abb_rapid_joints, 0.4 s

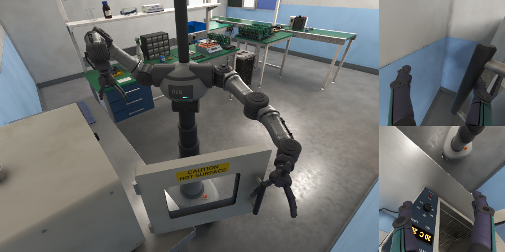R joints 169 43 30 107 -43 -88 -57, 271 -233 290, 0 0 -100, 0 100 0, 83, tips 0 -50 96, 8 49 97, -8 49 97. L joints 82 38 89 25 -5 -35 2, 585 317 178, 90 -38 -21, -39 -92 1, 83, tips 0 51 95, 8 -49 97, -8 -49 97. Torso joints 395. Camera 879 166 641, -78 -14 -61, -14 99 -5
T_ROB_R: MoveAbsJ [169.3,43.4,29.8,107.1,-42.7,-87.5,-57.0], vmax, fine, tool0;
T_ROB_R: g_MoveTo 83.2;
T_ROB_R: Set_thumb [0.0,-49.9,96.1];
T_ROB_R: Set_index [7.6,49.0,96.9];
T_ROB_R: Set_middle [-7.6,49.0,96.9];
T_ROB_L: MoveAbsJ [81.7,37.6,88.5,25.2,-5.5,-35.2,2.4], vmax, fine, tool0;
T_ROB_L: g_MoveTo 83.2;
T_ROB_L: Set_thumb [0.0,51.0,95.5];
T_ROB_L: Set_index [7.6,-49.1,97.0];
T_ROB_L: Set_middle [-7.6,-49.3,97.1];
Set_torso [394.7];

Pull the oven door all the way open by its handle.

T_ROB_L: MoveAbsJ [83.2,41.8,86.0,27.8,-6.9,-40.3,4.2], vmax, fine, tool0;
T_ROB_L: Set_thumb [0.0,49.0,96.5];
T_ROB_L: Set_index [7.6,-49.1,97.1];
T_ROB_L: Set_middle [-7.6,-49.2,97.2];
